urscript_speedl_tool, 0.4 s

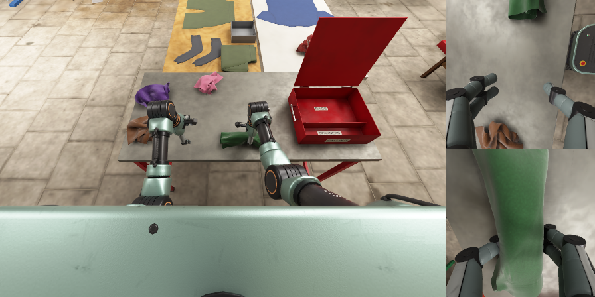R 137 756 441, -1 100 3, 9 -2 100, 24, tips 0 -19 143, 12 22 145, -12 23 146. L -161 653 415, 17 95 26, 2 26 -97, 70, tips 0 44 146, 12 -43 147, -12 -42 147. Base. Head 0 63. Camera 1637, 0 89 45, 100 0 0

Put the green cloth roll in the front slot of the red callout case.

speedl(in_tool([0.000, 0.002, -0.022, 0.00, 0.00, 0.00]), a=5) # right
rq_move(255) # right
set_thumb([0.000, 0.000, 0.000]) # right
set_index([0.000, 0.000, 0.000]) # right
set_middle([0.000, 0.000, 0.000]) # right
speedl(in_tool([0.000, 0.000, 0.000, 0.00, 0.00, 0.00]), a=5) # left
rq_move(113) # left
set_thumb([0.000, 0.000, 0.000]) # left
set_index([0.000, 0.000, 0.000]) # left
set_middle([0.000, 0.000, 0.000]) # left
set_base([0.000, 0.000, 0.000])
set_head([0.00, 0.00])
